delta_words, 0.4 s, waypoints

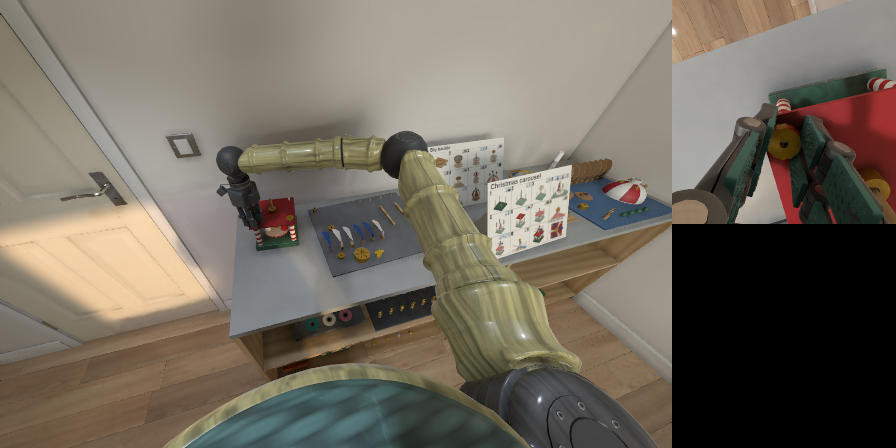R -302 538 610, 0 100 1, 33 -1 94, 23. Base. Head -21 42. Camera 1489, 0 68 74, 100 0 0

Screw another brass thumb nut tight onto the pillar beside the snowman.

R near 1 cw 18 close 23
